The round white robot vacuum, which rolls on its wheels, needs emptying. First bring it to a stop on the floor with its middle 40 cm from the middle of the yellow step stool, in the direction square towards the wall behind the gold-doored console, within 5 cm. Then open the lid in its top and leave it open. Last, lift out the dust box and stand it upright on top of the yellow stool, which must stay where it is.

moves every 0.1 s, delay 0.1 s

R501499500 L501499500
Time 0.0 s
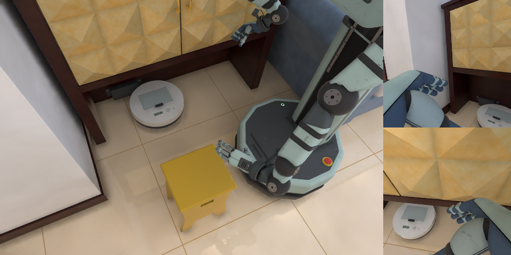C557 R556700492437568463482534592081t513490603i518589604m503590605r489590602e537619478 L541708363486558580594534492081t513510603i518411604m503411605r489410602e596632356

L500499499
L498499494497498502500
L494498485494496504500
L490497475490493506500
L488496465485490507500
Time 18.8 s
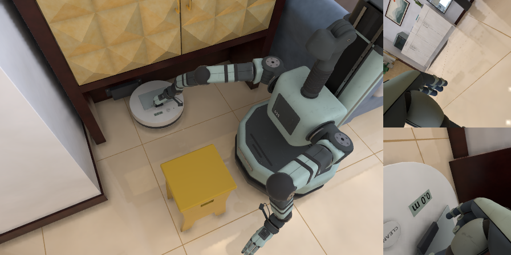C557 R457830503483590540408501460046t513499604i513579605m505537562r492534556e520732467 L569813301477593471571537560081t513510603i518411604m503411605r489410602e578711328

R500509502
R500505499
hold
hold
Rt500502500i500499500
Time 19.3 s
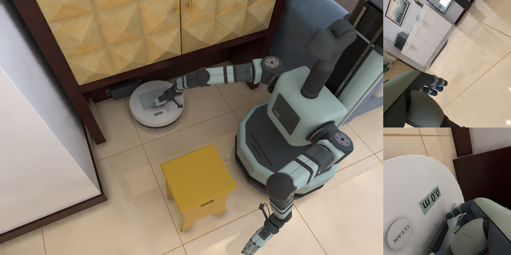C557 R457834504483590540408501460046t513499604i513579605m505537562r492534556e520735468 L569813301477593471571537560081t513510603i518411604m503411605r489410602e578711328

Rt500505500i500495500
Rt500509500i500492500
Rt500511500i500489500
Rt500503500i500498500
Rt500504500i500496500m500500499r500500499
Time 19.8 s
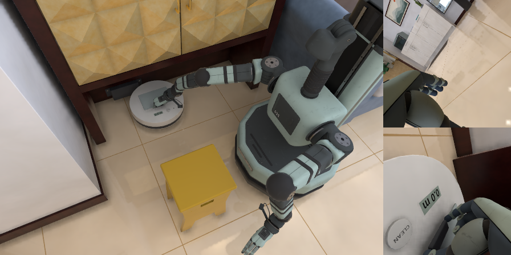C557 R457834504483590540408501460034t513507604i513570605m505537562r492534556e520735468 L569813301477593471571537560081t513510603i518411604m503411605r489410602e578711328

Rt500510500i500492500m500500497r500500497
Rt501515499i501486499
Rm500500497
Rt501518497i501485497m500500497r500500498
Rt501518497r500500498
Rm500500497r500500498
Rr500500498
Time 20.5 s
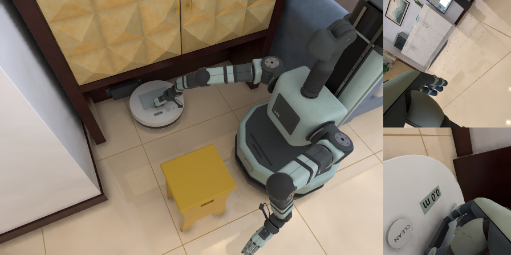C557 R457834504483590540408501460030t513509604i513566605m505537556r492534551e520735468 L569813301477593471571537560081t513510603i518411604m503411605r489410602e578711328

R500498499m500500498r500500498
R502498495m500500498r500500498
R504498489
R508499480499501500500m500500498r500501498
R511499472499502500500
R513499463499503500500
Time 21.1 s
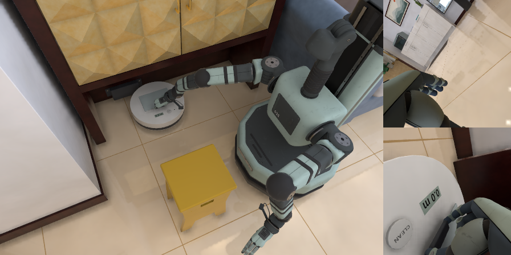C557 R459834500483590540408500461030t512509604i513566605m505537554r492534549e520733465 L569813301477593471571537560081t513510603i518411604m503411605r489410602e577711328

R515498455498504500500
R515498449497505499500m500501499r500501499
R514498446497506499500
R513498446498507499500e508491465
R512498446498508499500
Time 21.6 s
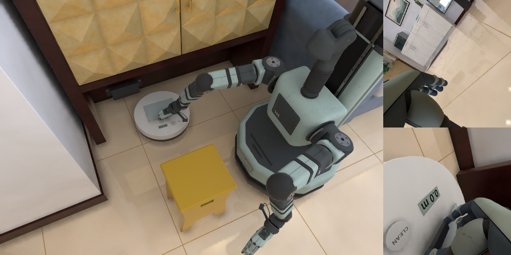C557 R467834478487592538405500468031t512508604i513565605m505538552r492536547e521726451 L569813301477593471571537560081t513510603i518411604m503411605r489410602e578711328

R510498446497508499500
R508498447497508500500
R507498448498508500500
R506499450498507500500
R504499457498506500500
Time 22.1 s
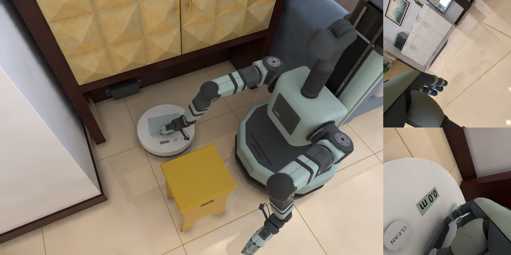C557 R472834451494593535402500481031t512508604i513565605m505538552r492536547e526723436 L569813301477593471571537560081t513510603i518411604m503411605r489410602e578711328

R502499466499505500500
R500498476500504500500
R500499484500503500500t502514499i501490499
R500499492t500505500i500497500
Rt500499500i500501500
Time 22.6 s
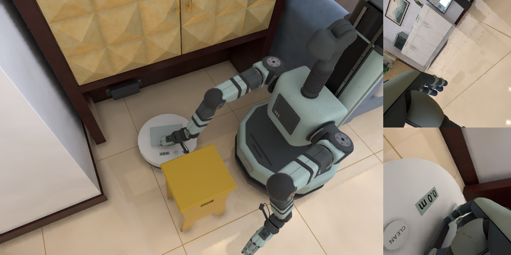C557 R473834435497594534401501489031t513508604i513565605m505538552r492536547e530725429 L569813301477593471571537561081t513510603i518411604m503411605r489410602e578711328

hold
Rt500499500i500501500
Ri500501500
Rt500498500i500503500
Rt500494500i500509500m500499503r500499502
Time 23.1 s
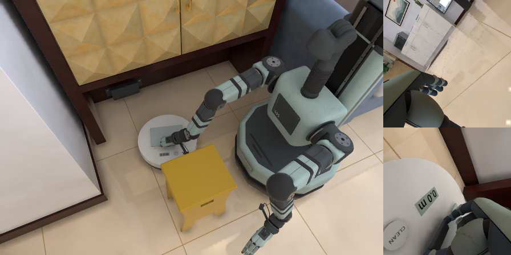C557 R473834434497594534401501490035t513506604i513567605m505538552r492536547e530725429 L569813301477593471571537560081t513510603i518411604m503411605r489410602e578711328

Ri500511500m500498506r500498505
Rt500497500i499510500m500498506r500498507
Rt500501500i499503500m500499506
Ri499499500m500501505r500500504
Rt500502500i500497500
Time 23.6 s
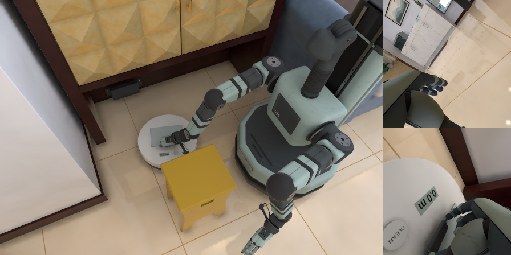C557 R473834434497594534401501490044t513501604i513579605m505536559r492534553e530725429 L569813301477593471571537560081t513510603i518411604m503411605r489410602e578711328

R500496500
R500492500m500500501r500500501
R500490500
R501492500
R501495500
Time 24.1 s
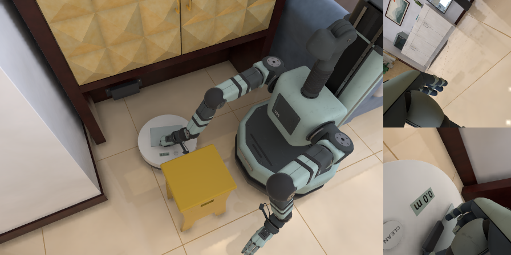C557 R473831434497594534401500490041t513503604i513576605m505537562r492534555e530723429 L569813301477593471571537561081t513510603i518411604m503411605r489410602e578711328

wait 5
R500500501
hold
hold
hold
R500503500
R501506500500499500500
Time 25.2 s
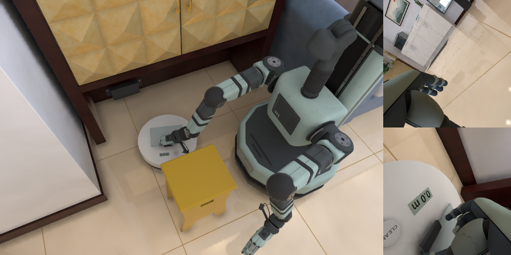C557 R473830434497594534401501490041t512503604i513576605m505537562r492534555e530722429 L569813301477593471571537560081t513510603i518411604m503411605r489410602e578711328

R501508500
R500507500
hold
R501501500
hold
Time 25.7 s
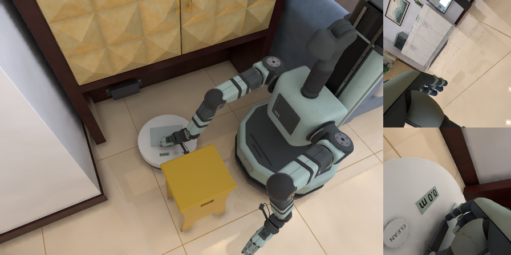C557 R473834434497594534401501489041t512503604i512576605m505537562r492534555e530725429 L569813301477593471571537561081t513510603i518411604m503411605r489410602e578711328

Rt500503500i500496500
Rt500507500i500492500
Rt500510500i500494500
Rt500504500i500494500
Rt500499500i500498500
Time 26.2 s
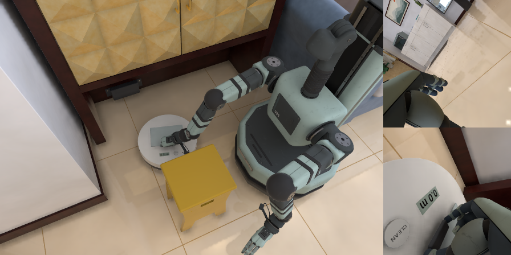C557 R474834434497594534401501489032t512508604i513570605m505537562r492534555e530725429 L569813301477593471571537561081t513510603i518411604m503411605r489410602e578711328

Rt500503500i500495500m500500499
Rt501508500i501491500m500500497r500500498
R500500501500499500500t501511499i501489499
R500496501499499500500m500500497r500500497
R500490502498500500500t501513499i501488499m500500497
R500480504497500500500t500513499i501488498r500500498
R499471507496500500500m500500497r500500498
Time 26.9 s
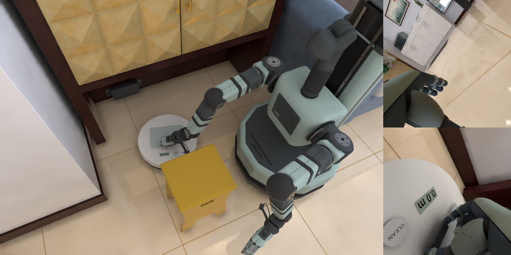C557 R474832435496594533401500488030t513509604i513567605m505537559r492534553e530723429 L569813301477593471571537561081t513510603i518411604m503411605r489410602e578711328

R498462515495500499500r500500498
R497457523494500499500
R496456533493500499500m500500498r500500498
R496460539493500499500
R495467546493500499500
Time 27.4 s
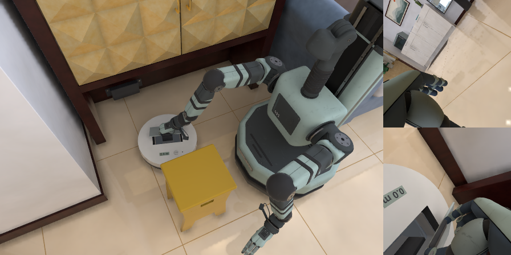C557 R472811445497597523401500488030t513509604i513567605m505537555r492534550e528698442 L569813301476593471571537560081t513510603i518411604m503411605r489410602e578711328

R494476550492500499500m500501498r500501498
R494485549493500499500
R495493544494500499500
R496499535495500499500
R497501526t501512499r500501499
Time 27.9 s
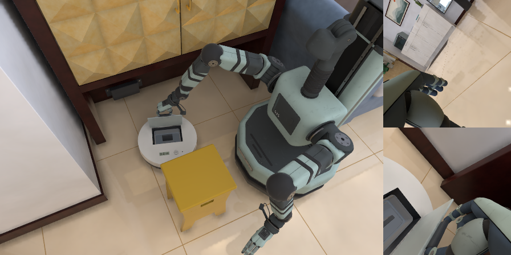C557 R469803467499599512401500488030t513510605i513567605m505538553r492535548e526691461 L569813301476593471571537560081t513510603i518411604m503411605r489410602e578711328

R499502515498500500500
hold
hold
hold
Rt500506500i500494500
R501500500t501500500i500499500
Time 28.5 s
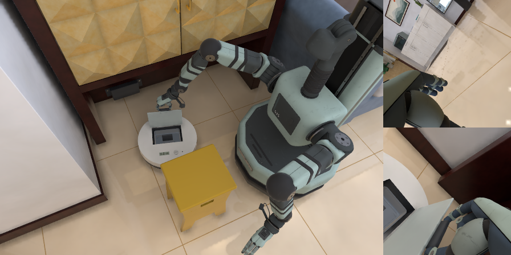C557 R469803474499600508401500488031t512510605i513568605m505538553r492536547e525693467 L569813301477593471571537560081t513510603i518411604m503411605r489410602e578711328

Rt500499500i500501500
hold
Rt500499500i501500500
Rt500498500i500501500
Rt500496500i500504500
hold
Rm500500501r500500501
Rm500499504r500499504
R500495500t500497500i500503500m500500505r500498506
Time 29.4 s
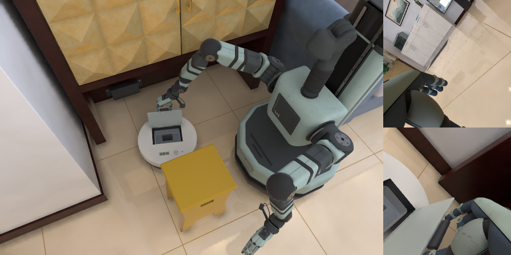C557 R469803474499600508401500488038t512505605i513573605m505538553r492536547e525693467 L569813301477593471571537560081t513510603i518411604m503411605r489410602e578711328

R500488501t500494500i500506500m500500505r500498506
R500481498t500491500i500509500m500500505r500499505
R501476492t500490500i500510500m500499504
R503479483t500490499i500510499m500499503r500500502
R504488473m500500502
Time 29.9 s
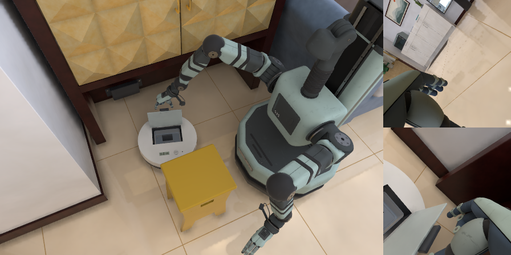C557 R469796472499600508401500488054t512494605i512585605m505537561r492534555e528687467 L569813301477593471571537560081t513510603i518411604m503411605r489410602e578711328

R504496470
R503498475
R503499485
R502499494
hold
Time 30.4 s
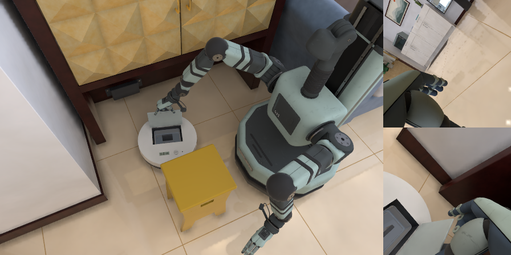C557 R471794460499600508401500488060t512490603i513587604m505537562r492534555e530684459 L569813301477593471571537560081t513510603i518411604m503411605r489410602e578711328

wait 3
Ri501502499m500500502
Ri503502500m499502515
Ri505502500m499515533
Ri506502500m500542540
Rm501547529
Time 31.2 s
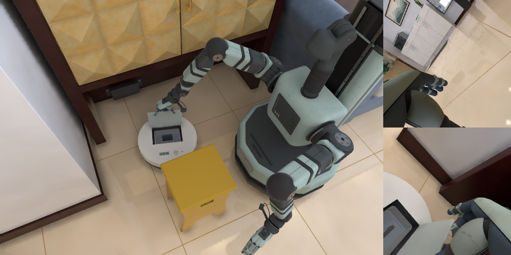C557 R471794460499600508401500488063t512490603i516589604m504542585r492534555e530684459 L569813301477593471571537560081t513510603i518411604m503411605r489410602e578711328

hold
Rm501521501
Rm500509499
Rm500505499
R500499499500501500500t500506501i500498500m500498499
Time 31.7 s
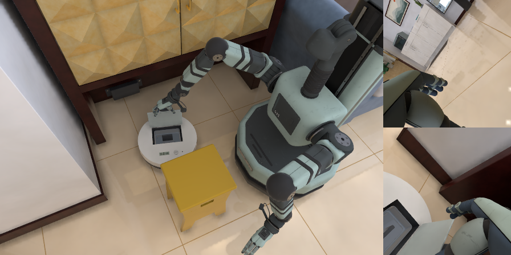C557 R471794460499600508401500488081t512490603i519589604m505589606r492534555e530684459 L569813301477593471571537560081t513510603i518411604m503411605r489410602e578711328

R501499495499505501500t500510501i500494501m500494500
R503500491498510503500t500512501i500492501m500490500
R506501485497516504500t500512500i501490500m500489500
R507501481497521505500t500512500i501489500m500489500
R508501478496524506500t500512500i500489500m500489500
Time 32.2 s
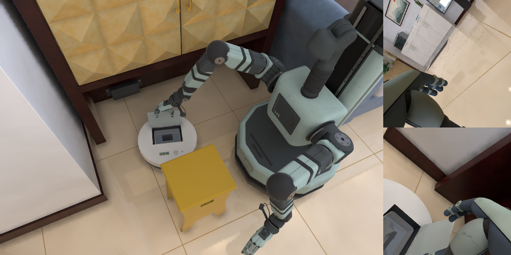C557 R472794456497600505400496505062t512504605i520578605m505578605r492534555e531684454 L569813301477593471571537560081t513510603i518411604m503411605r489410602e578711328

R508502479495524506500t500508500i500489500m500489500
R507505481495525506500t500507500i500489500m500489500
R506508484495525506500t501509499i500498500m500498500
R505511487496525506500t500499500i500499500m500501500
R504515492495525506500t500501500i500498500m500498500
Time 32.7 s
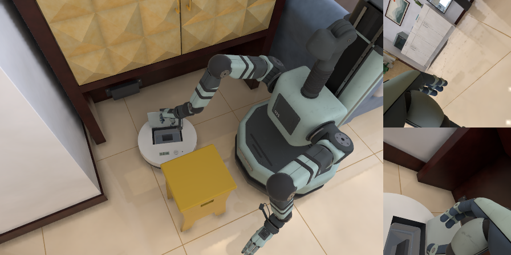C557 R475797445486599501415488552036t513517604i520566605m505567605r492534555e533691438 L569813301477593471571537560081t513510603i518411604m503411605r489410602e578711328

R503519496495525507500t500508498i499493499m500493498r500500499
R502523500495525507500t500499500i500499500m500499500r500501500
R501526504495525506500t500499500i500499500m500499500r500500501
R500529507495525506500r500500501
R500530508495525506500
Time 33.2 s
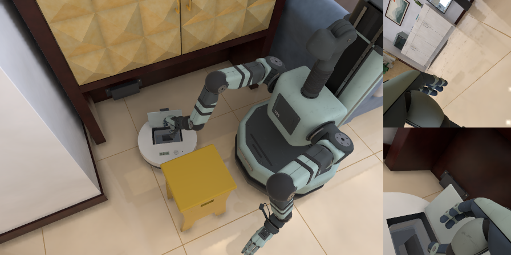C557 R476810446475597501448486584034t513517604i520563605m505563605r492534556e530707433 L569813301477593471571537561081t513510603i518411604m503411605r489410602e578711328

R500530508496524506500
R499528508496523506500
R500526507496521505500
R499519506497516504500
R500512504498510503500
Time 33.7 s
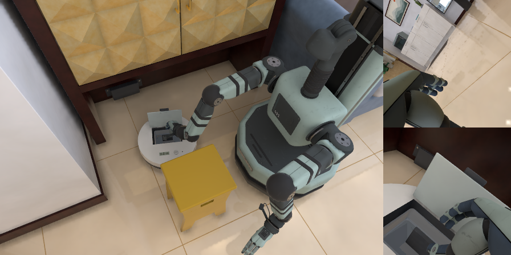C557 R475824450468594506485489598034t512516604i520562605m505563605r492534556e528726433 L569813301477593471571537561081t513510603i518411604m503411605r489410602e578711328

R500505502
hold
R500499500500500500500
R500499500
hold
R500501501t500502500i500498500m500498500
R499506503t500504500i500496500m500495500
R499513506t500502500i500499500m500499500
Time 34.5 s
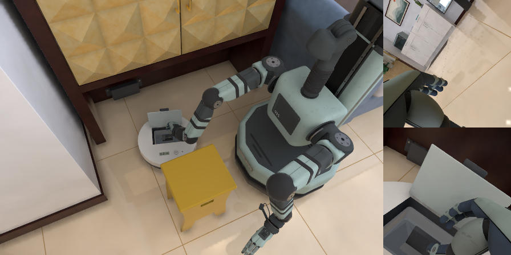C557 R475826450466594506489489599033t513517604i520561605m505562605r492534556e528729433 L569813301477593471571537560081t513510603i518411604m503411605r489410602e578711328

R499519508t501513498i499494499m500495499r500500498
R498523507t500501500i500498500m500499500r500500499
R497523505t500505499i500497499m500497499
R498521503t501513496i500493498m500492498r500500498
R498517501t500499501i500499501m500499501r500500501
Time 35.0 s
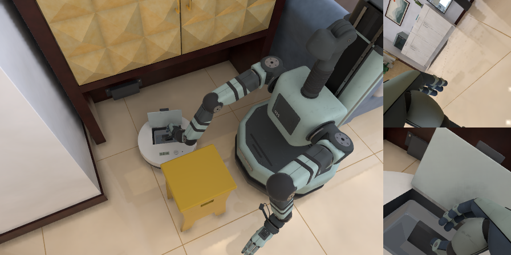C557 R474836453467594507489489599021t513523604i520557605m505558604r492534555e530741434 L569813301477593471571537561081t513510603i518411604m503411605r489410602e578711328

R499512501t500500501i500499501m500497501
R500506500t499497502i500499501m500498501
Ri500496500m500496500
R500499500t500503500i500495500m500495500
Rt500503500i500496500m500496500
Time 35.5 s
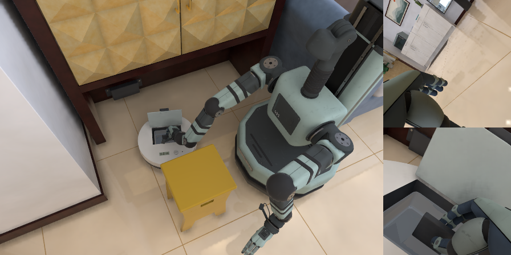C557 R474841453467594506489489599014t513527604i520553605m505552605r492534555e532746434 L569813301477593471571537560081t513510603i518411604m503411605r489410602e578711328

Ri500495500m500495500
Rt500503500i500495500m500495500
Rt499500500i500497500m500499500
Rt502516494i499493497m500493496r500500499
R500497500t504530485i497486493m499487492r500500497
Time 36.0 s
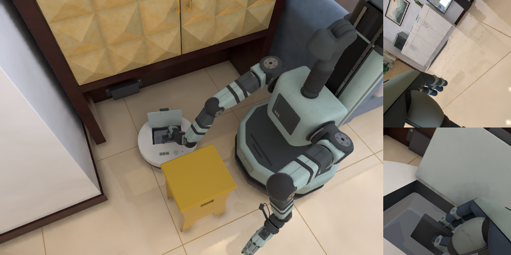C557 R473840454466594506489489599007t513528605i520548606m505548606r492534555e532746434 L569813301477593471571537560081t513510603i518411604m503411605r489410602e578711328

R501490500t506537477i496482490m499483489
R500480500
R500473501t505535479i496481491m499482490r500500498
R500468501r500500498
R501461501r500500498
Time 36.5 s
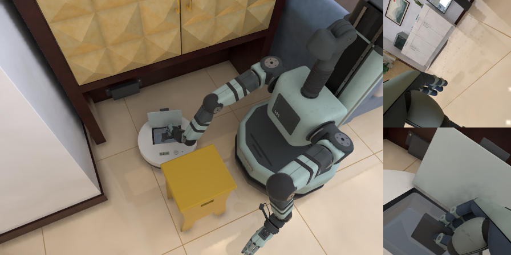C557 R473834453466594506489489599004t513531603i521547605m504547605r492534552e529738434 L569813301477593471571537561081t513510603i518411604m503411605r489410602e578711328

R500457500
R500464500i495482490r500500498
R501476501
R501488501
R500495500m499482489r500501498e502497496
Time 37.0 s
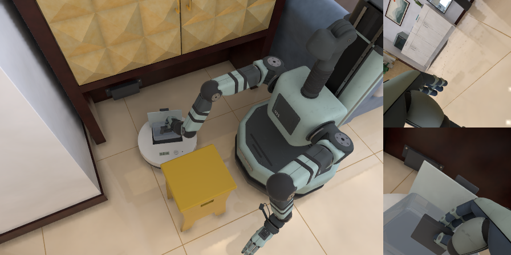C557 R474816454466594506489490599004t513531603i520547605m505547605r492534549e526719436 L569813301477593471571537560081t513510603i518411604m503411605r489410602e578711328

hold
hold
hold
R501493494500498500500t506535479r500501499
R502485487501495500500
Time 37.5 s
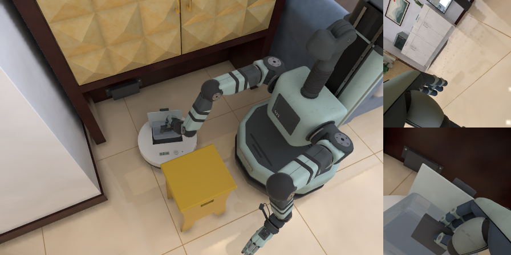C557 R473816453467594506489490599004t513531603i520547605m504547605r492535548e527718435 L569813301477593471571537561081t513510603i518411604m503411605r489410602e578711328

R503473478502493501500
R505466473502491501500
R506460473502489500500
R507458476502486500500
R507457481501484500500
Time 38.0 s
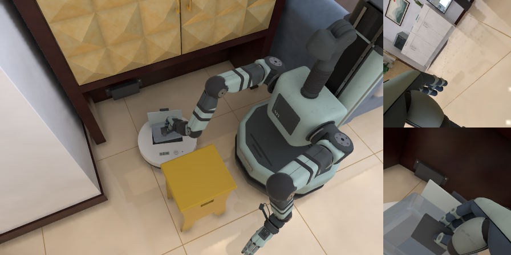C557 R475802442465594504476487596004t513531603i520547605m504547605r492536547e531706430 L569813301477593471571537561081t513510603i518411604m503411605r489410602e578711328

R508458484500482500500
R509456487500482500500
R509455487500481500500
R509454488500481500500
R509455487500481500500
